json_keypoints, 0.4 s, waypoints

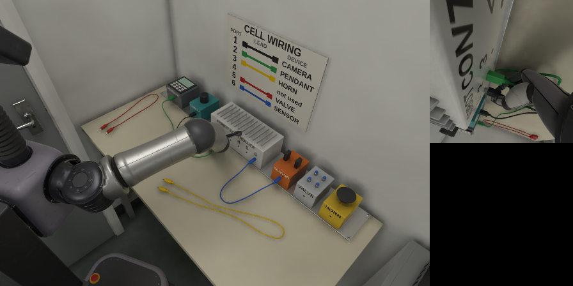R 614 -257 46, 86 50 -7, -13 9 -99, 1, tips 12 30 104, 14 49 105, 5 38 53, -8 37 47. Base. Camera -207 -567 905, 65 23 -72, 33 -94 -1
{"arm": {"points": [510.3, -317.6, 53.9, 615.1, -258.3, 56.7, 612.4, -256.3, 35.6], "thumb": [12.0, 29.5, 104.1], "index": [14.5, 48.8, 105.4], "middle": [5.4, 38.1, 52.6], "ring": [-8.3, 36.6, 47.1]}, "base": [0.0, 0.0, 0.000]}

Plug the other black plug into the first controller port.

{"arm": {"points": [513.1, -319.3, 54.0, 617.9, -260.1, 56.1, 615.4, -258.3, 36.4], "thumb": [14.3, 47.8, 97.0], "index": [16.7, 30.0, 97.5], "middle": [5.3, 37.6, 53.3], "ring": [-8.3, 36.6, 47.2]}}
